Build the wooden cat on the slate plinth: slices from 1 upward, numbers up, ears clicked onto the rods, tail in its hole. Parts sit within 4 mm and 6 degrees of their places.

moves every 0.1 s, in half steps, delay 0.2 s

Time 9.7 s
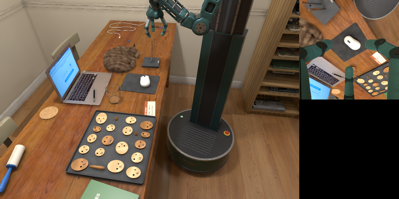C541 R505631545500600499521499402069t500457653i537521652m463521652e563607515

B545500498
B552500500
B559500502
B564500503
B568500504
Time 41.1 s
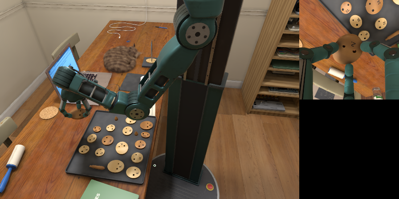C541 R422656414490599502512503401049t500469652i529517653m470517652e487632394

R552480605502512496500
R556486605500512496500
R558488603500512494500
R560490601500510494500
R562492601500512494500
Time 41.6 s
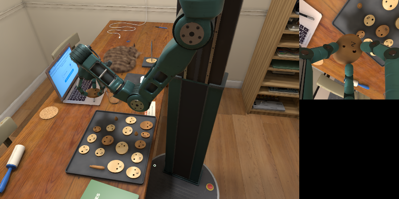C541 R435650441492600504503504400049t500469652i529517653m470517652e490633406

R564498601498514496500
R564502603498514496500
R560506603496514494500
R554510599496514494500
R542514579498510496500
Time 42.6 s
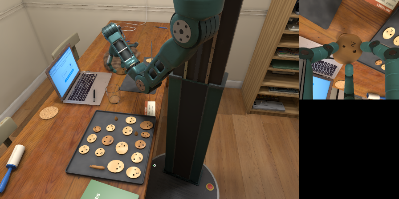C541 R461652485500600499485500401049t500469652i529517653m470517652e497630428

B498500500
B491500500
B480500500
B468500501
B457500501
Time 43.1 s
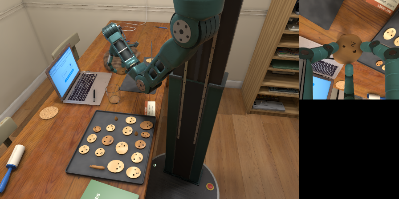C541 R461652485500600500485500401049t500469652i529517653m470517652e498630429

B448500501
B441500501
B435500502
B431500502
B428500502
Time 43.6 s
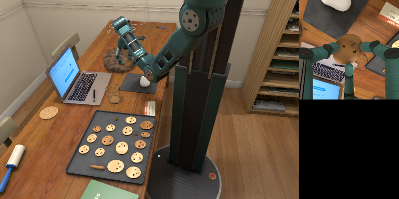C541 R470652506500600500486500401049t500469652i529517653m470517652e507630449

B428500501
B430500501
B433500501
B439500502
B445500501
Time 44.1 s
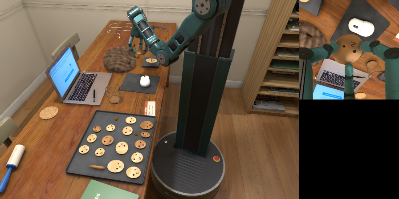C541 R484652539500600500486500401049t500469652i529517653m470517652e521630482

B454500501
B463500501
B474500501
B485500500
hold
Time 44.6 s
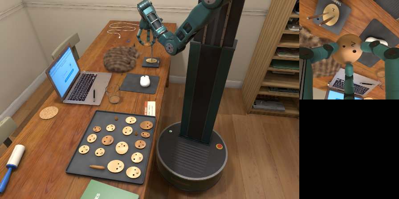C541 R495652563500600500487500401049t500469652i529517653m470517652e531630506

hold
hold
hold
hold
R502500518
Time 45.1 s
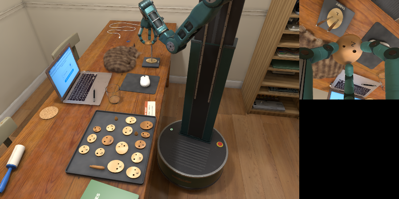C541 R496652566500600500487500401049t500469652i529517653m470517652e533630509

R505500534
R507502558500502500500
R510506572
R507512564
R507514544
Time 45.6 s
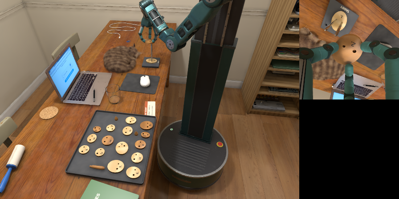C541 R497652572500600500486500401049t500469652i529517653m470517652e533628513

R504510520
hold
R500500498502502500500
hold
hold
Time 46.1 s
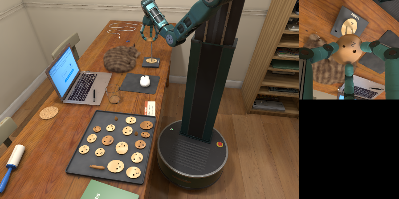C541 R498655582500600500486500401049t500469652i529517653m470517652e533625518

hold
R500502500
R498504500
R498508500
R500510500
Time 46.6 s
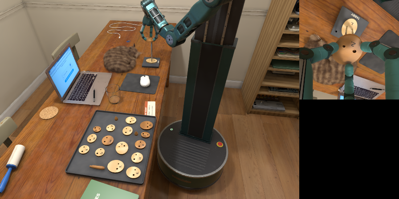C541 R498655582500600500485500401049t500469652i529517653m470517652e533625518

R500512500
R500512500
R500500500
hold
hold
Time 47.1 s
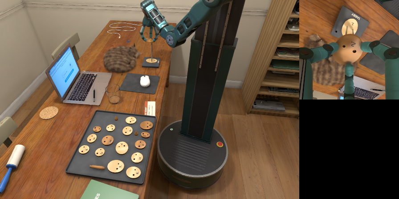C541 R498656582500600501485501401049t500469652i529517652m470517652e533625517

hold
hold
hold
hold
R500502500
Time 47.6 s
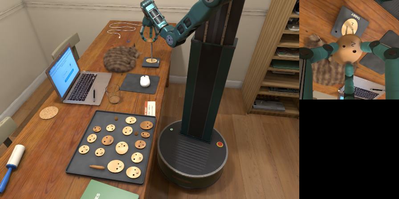C541 R498656582500600500485500401049t500469652i529517653m470517652e533625518

R502504500
R502508498
R502512498
R500514500
R500512500
hold
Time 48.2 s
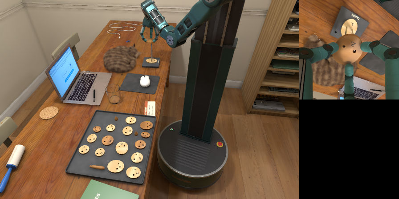C541 R498657582500600500485500401049t500469652i529517653m470517652e533626517

hold
hold
R498518502
R498538500
R500560500
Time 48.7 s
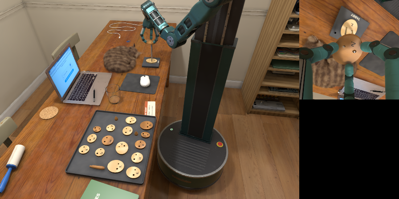C541 R498659582500600500485500401049t500469652i529517653m470517652e534626517

R498572500
R500580500
R500576500500500502500
R500564500
R500548500t500510497m511494496
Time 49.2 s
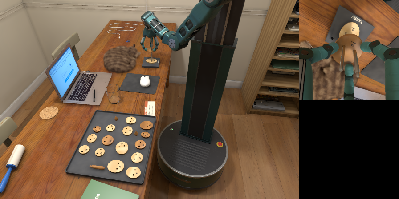C541 R498676582500600500485500401049t500469652i529517653m470517652e536629514

R498526500t500506498i492495497m508495497
Rt500499499i499499499m502499499
Rt500494500i503502500m497501500
Rt500494500i504503500m496502500
Ri505503500m496502501
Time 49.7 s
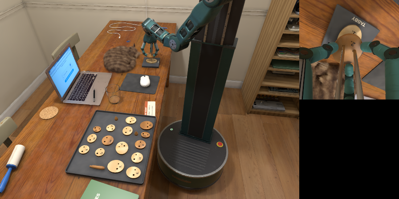C541 R498684582500600500485500401050t500468652i529517652m471517652e537630513

Ri502501500
hold
hold
hold
R502478500
R502450500
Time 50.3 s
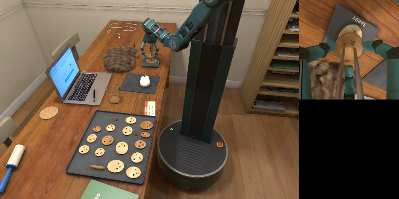C541 R498684582500600500485500401059t500462652i533519652m467519653e537630513

R500418500
R498396500m501499500
R494386494
R488394482498498498500
R469424453500492500500
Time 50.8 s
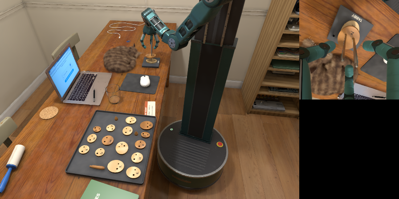C541 R498666582499600501485501401059t500462652i533519652m467519653e536628514

R450456421502486502500
R440482401502482502500
R438494397502480502500
R442502395502482504500
R448506395500484504500
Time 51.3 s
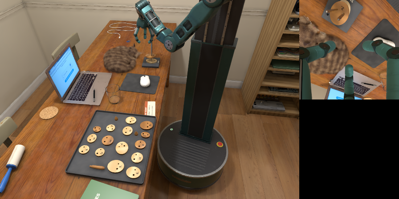C541 R487652566498600502495502400058t500462652i533519652m468519653e530628510

R454508393498488502500
R457508391498488500500
R461510387498490500500
R465512387498490500500
R469514387498490502500
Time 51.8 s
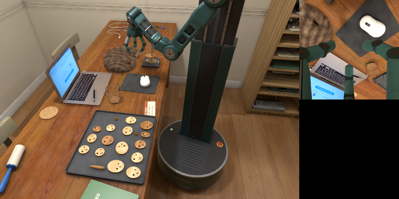C541 R474654538496600503508503400058t500462652i533519652m468519653e528632496

R473516387498488502500
R475518387498486502500
R475520387498482502500
R477520386498480504500
R477520386498476506500
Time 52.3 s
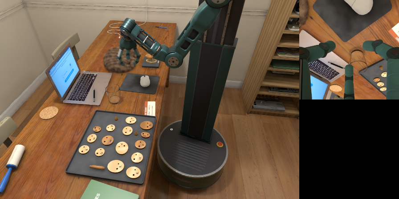C541 R467658509494600502518503402058t500462652i533519652m468519653e529635483

R481522386498474508500
R483524386498472508500
R487526386498474508500
R491528386498474508500
R499530386496476506500
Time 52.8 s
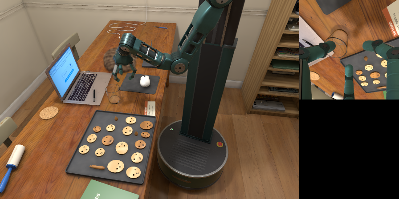C541 R461663480489599500539504408058t500462652i533519652m468519653e532637472

R507530386496480506500
R517532388496486502500
R525534391496492498500
R534536395496500494500
R542540397496508492500
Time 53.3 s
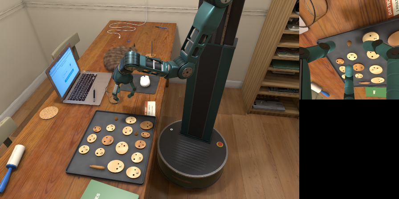C541 R463671451485599496554504416058t500462652i533519652m468519653e537638464

R548544401500516488500
R550548405502524484500
R548554411504528484500
R542558417506530484500
R531552437504520490500
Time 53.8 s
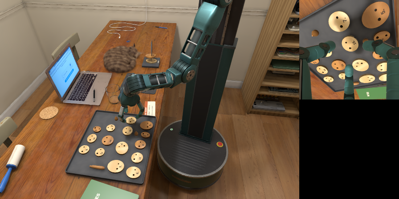C541 R474683425494600497543500410058t500462652i533519652m468519653e537635453

R519540458502510496500
R510524480
hold
hold
R500498500
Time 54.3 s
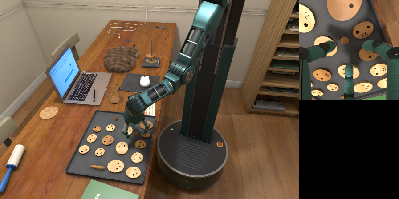C541 R480693413500600500531501405058t500462652i533519652m468519653e533630443

B501500500
B508500500
B522500500
B538500500
B551500499
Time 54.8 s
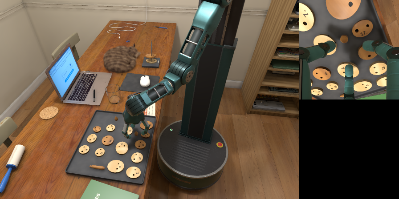C541 R479692412499600500531500405058t500462652i533519652m468519653e532630442

B558500499
B561500499
B559500500
B552500500
B540500500
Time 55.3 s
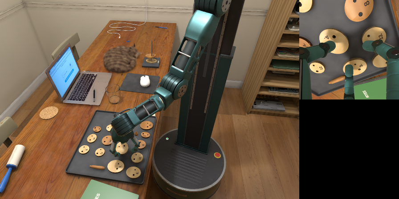C541 R468693386500600500531500405058t500462652i533519652m468519653e522630419

B524500500
R502498504
hold
hold
hold
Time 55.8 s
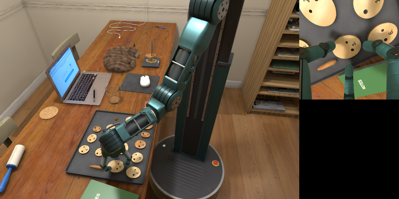C541 R462693373500600501531501405058t500462652i533519652m468519653e515630403

hold
hold
hold
hold
R498508498
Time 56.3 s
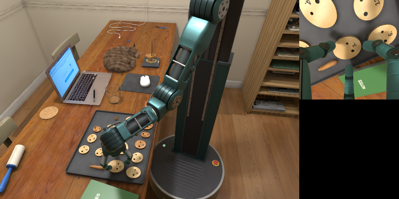C541 R463693374500600500531500405058t500462652i533519652m468519653e516630403

R494520490
R494528488
R496528494
R498522500
R500514500
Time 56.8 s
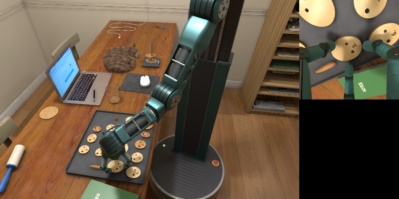C541 R462697372500600500531500405058t500462652i533519652m468519653e514628402

R500508500
hold
R500502500
Rt500502500i498499500m503498500
Rt500504500i496498500m505497500
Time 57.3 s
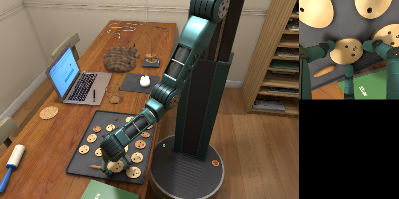C541 R462700372500600500531500405058t500462652i533519652m468519653e513627401

hold
Rt500504500i496498500m500500499
Rt500504500i496498500
Rt500504500i496498500
Rt500504500i496497500
Rt500504500i495497500
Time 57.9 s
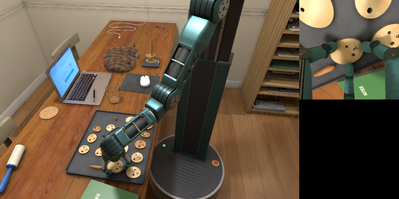C541 R462699372499600500531500405050t500467652i528516653m470517652e513627401

Rt500499500
Ri495497500m499500501
Ri494497500
hold
Ri494497499
Ri494496499
hold
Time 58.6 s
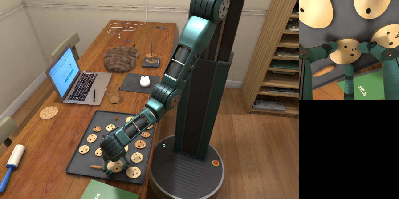C541 R462699372500600500531500405049t500466653i525514653m469518653e513627401

Rt500503499i496498498m503498499
Rt500506499i492495497m508495498
Rt500510497i488493495m512493496
hold
Rt500510497
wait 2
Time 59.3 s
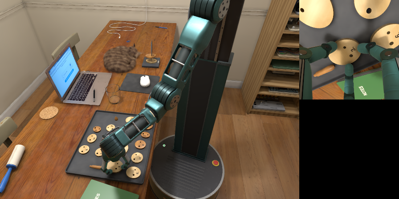C541 R462699372500600500531500405047t500466653i523513653m470517652e513627401

R498500500
R498492500
R500472502
R500450504500498500500
R494428512498492502500
R488416520496484506500
R485426526494474510500
R479444525494466512500
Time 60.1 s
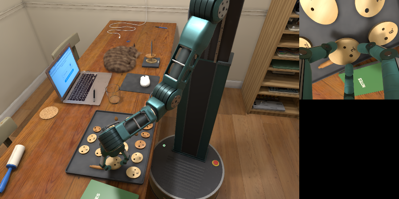C541 R461690373499600499533500406047t500466653i523513653m470517652e515629403

R473456527494462514500
R469458529494462516500
R465458535496464518500
R459456543498464518500
R451454557500466520500
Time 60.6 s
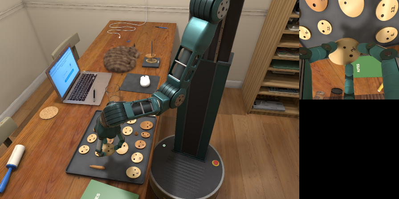C541 R455675380489599492559500419047t500466653i523513653m470517652e520635411

R448452573502470518500
R452454589506480514500
R458456599506492508500
R470462607506504502500
R483466610506514496500
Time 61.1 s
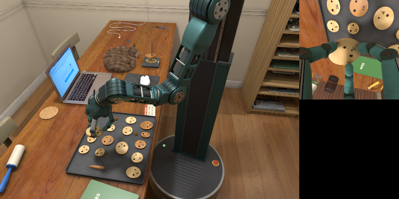C541 R443663396478597489578511438047t500466653i523513653m470517652e521638420

R495472612506522492500
R505474614504528490500
R513476614504532488500
R519478616502532486500
R521482616502528486500
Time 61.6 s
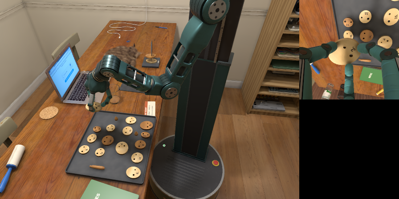C541 R440655424480598496570511429047t500466653i523513653m470517652e516637428

R521484616502524488500
R521486616504520492500
R519488616504514494500
R519490616504508496500
R519492616
